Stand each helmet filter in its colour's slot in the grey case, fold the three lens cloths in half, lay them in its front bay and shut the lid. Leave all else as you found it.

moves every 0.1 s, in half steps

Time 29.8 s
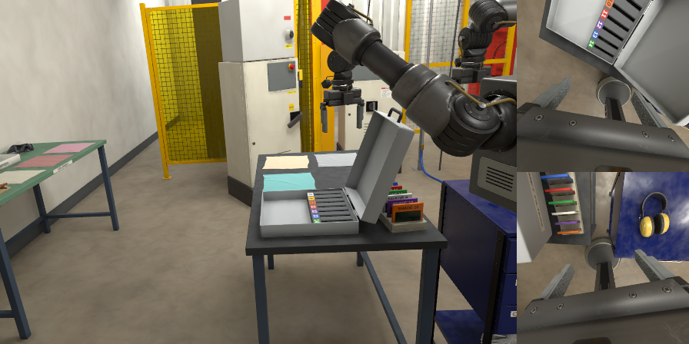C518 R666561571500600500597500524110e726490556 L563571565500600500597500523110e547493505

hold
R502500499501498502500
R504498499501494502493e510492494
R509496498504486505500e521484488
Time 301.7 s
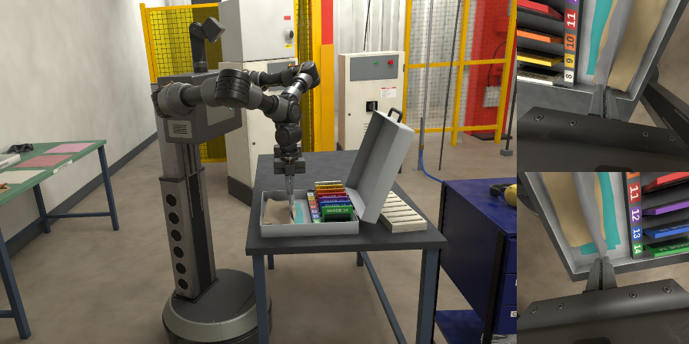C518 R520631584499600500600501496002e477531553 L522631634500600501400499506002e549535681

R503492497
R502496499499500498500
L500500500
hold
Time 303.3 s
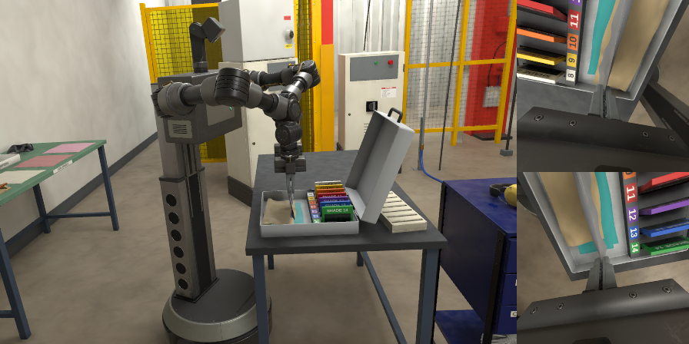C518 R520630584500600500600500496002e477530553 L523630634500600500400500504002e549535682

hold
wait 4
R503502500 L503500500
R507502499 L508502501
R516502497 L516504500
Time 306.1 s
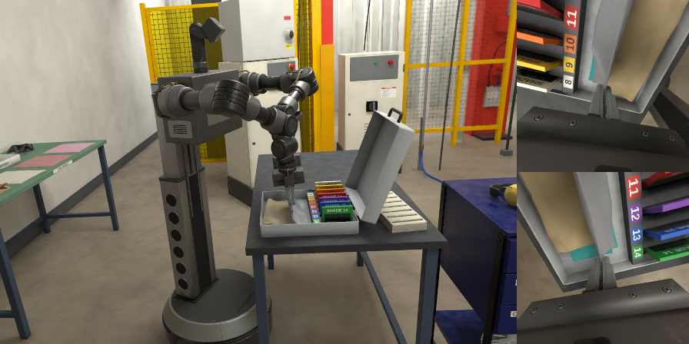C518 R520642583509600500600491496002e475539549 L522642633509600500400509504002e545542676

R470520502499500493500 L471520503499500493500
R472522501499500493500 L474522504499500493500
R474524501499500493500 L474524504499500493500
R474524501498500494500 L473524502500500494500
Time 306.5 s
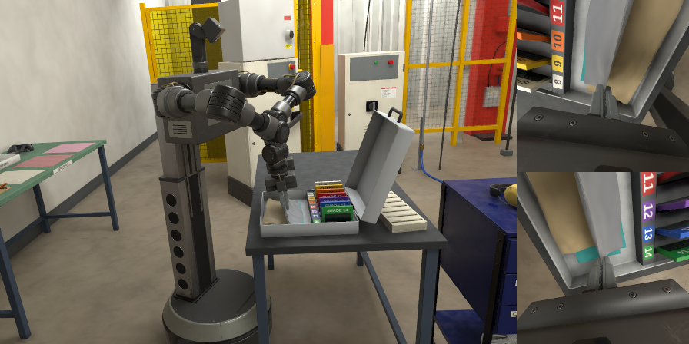C518 R515646583513599500599487496002e471543546 L517646633513599499401513504002e542546672

R476524499498502494500 L476524502500500494500
R476526499499502493500 L479526503500500494500
R479526500499500493500 L480528504499500493500
R479528500499500493500 L479530503499500493500
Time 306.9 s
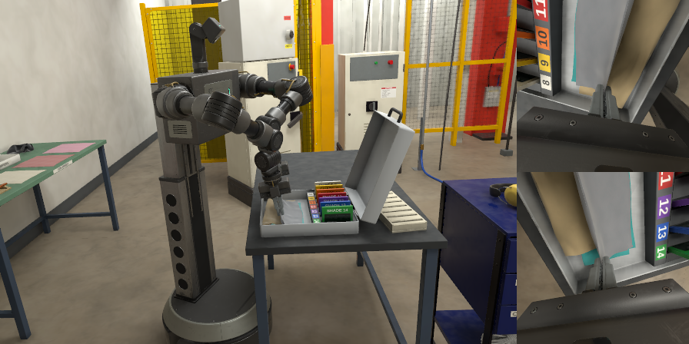C518 R510652583517598499598483496002e468547543 L512651634517598499402517504002e538550668

R482528500500500494500 L481530503500500494500
R482530500499500496500e491520492 L484528503502500496500
R484528500 L484528503502500496500
R487526500499500498500 L486526502500500497500
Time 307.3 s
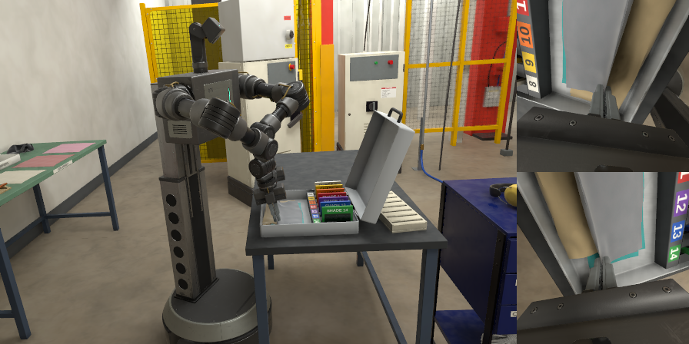C518 R506657584520598499598480496002e466552542 L509657634521598500402521504002e534555664

R489522499e485530492 L488522502
R493516498e484532493 L493516501
R494512500 L496512501
L497506503
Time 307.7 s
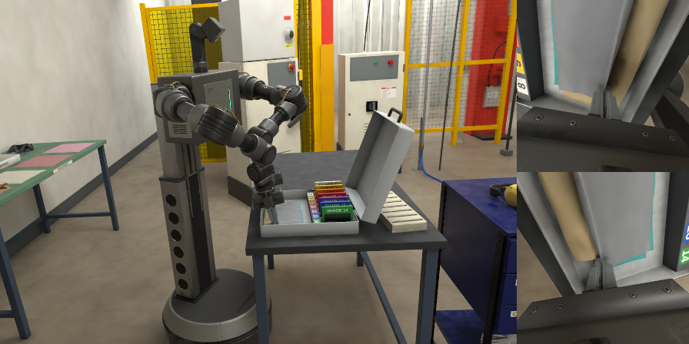C518 R505661584521598499598479496002e464557541 L507661634521598499402521504002e532558663

hold
hold
R499502498500500500500
hold
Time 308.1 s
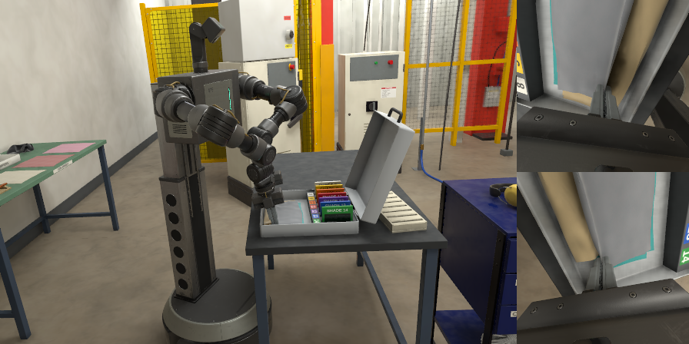C518 R505661584521598499598479496002e464557541 L507661634521598499402521504002e532559663

hold
R499502498500500506510 L498502501501500507511
R496500498499500511516 L496500501500500513516
R494498500500500516500 L493498501500500516500
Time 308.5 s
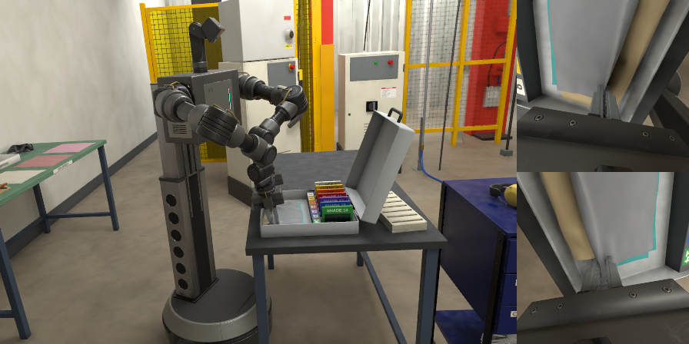C518 R504661583518598499598482496018e465557542 L507661634517598500402517504007e534559665

R493496501500500516504 L490498501500500516516
R488496502500500516500 L488498502500500516500
R488498502500500516505 L490498501500500516505e514498514
R491498502502500514500 L489498499500500516500
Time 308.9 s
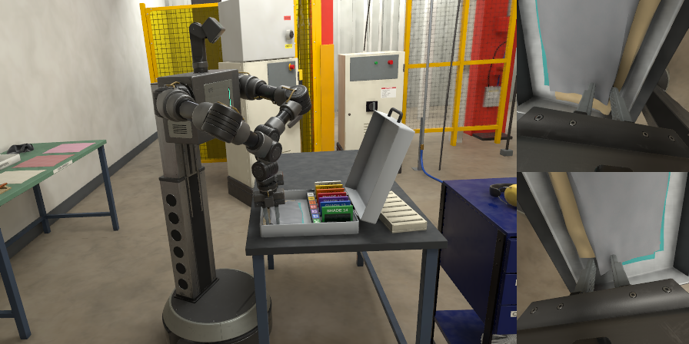C518 R502661584507600499600493496027e468555544 L504661634507600500400507504028e538559669

R493498501502500514500 L494498500500500513500
L496500501501500510500
R497500500
hold
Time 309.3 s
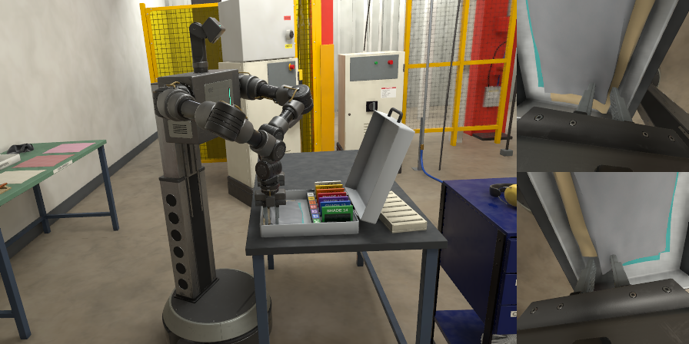C518 R502660584501600500600499496027e470554545 L504661634500600500400500505028e540559671

hold
hold
hold
R501498502 L500498500
